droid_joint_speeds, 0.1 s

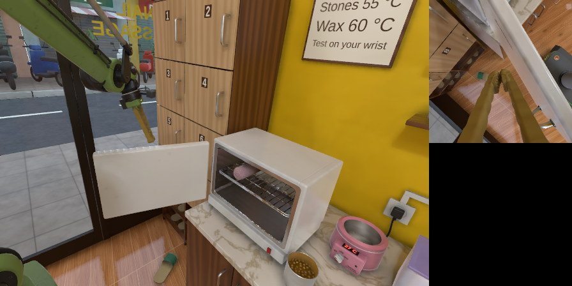R joints -45 9 121 -20 87 83, 529 354 1148, 26 -20 -94, -61 -79 0, 0. Torso joints 310. Camera 199 -383 1486, 61 68 -40, 76 -65 7

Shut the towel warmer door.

[0.08, 0.03, 0.41, 0.02, -0.05, -0.17, 1.00, 0.000]
